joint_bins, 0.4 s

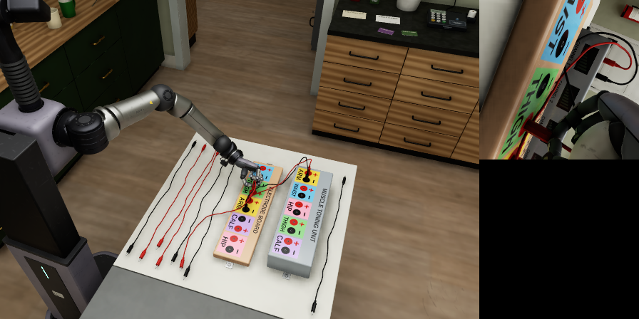R joints 89 15 -35 69 -55 -40 73, 335 -581 55, -75 -42 -50, 48 -88 2, 0, tips 14 31 89, 16 46 90, 6 38 53, -9 36 47. Torso joints 825. Base. Camera -641 -886 1185, 67 25 -69, 35 -94 1

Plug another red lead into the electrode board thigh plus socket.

128 127 126 132 127 131 131 2 128 128 128 128 128 128 128 128 128 128 128 128 128 128 128 128
